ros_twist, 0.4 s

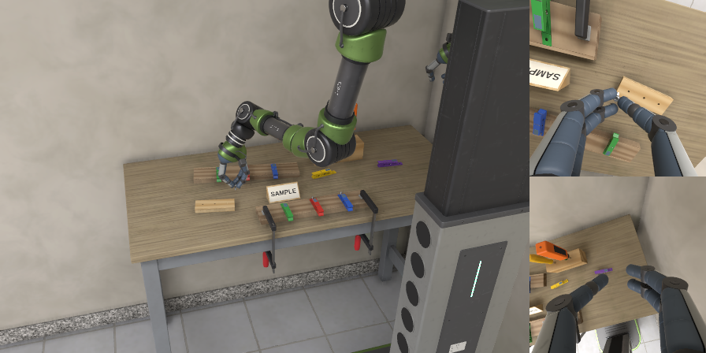R 507 -272 361, 50 -5 -87, -21 -98 -6, 25, tips 0 -22 145, 12 20 146, -12 21 146. L 468 442 101, 1 -3 -100, -13 99 -3, 0, tips 0 8 145, 12 -10 148, -12 -6 145. Base. Camera -956 724 1038, 82 -22 -53, -27 -96 -1

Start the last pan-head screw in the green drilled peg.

right_twist: {linear: {x: 0.000, y: 0.000, z: 0.000}, angular: {x: 0.00, y: 0.00, z: 0.00}}
right_gripper: {position: 0.025}
right_thumb: {thumb_x: 0.000, thumb_y: 0.000, thumb_z: 0.000}
right_index: {index_x: 0.000, index_y: 0.000, index_z: 0.000}
right_middle: {middle_x: 0.000, middle_y: 0.000, middle_z: 0.000}
left_twist: {linear: {x: -0.070, y: -0.207, z: -0.017}, angular: {x: -0.02, y: 0.00, z: 0.33}}
left_gripper: {position: 0.000}
left_thumb: {thumb_x: 0.000, thumb_y: 0.000, thumb_z: 0.000}
left_index: {index_x: 0.000, index_y: 0.000, index_z: 0.000}
left_middle: {middle_x: 0.000, middle_y: 0.000, middle_z: 0.000}
cmd_vel: {linear: {x: 0.000, y: 0.000}, angular: {z: 0.000}}
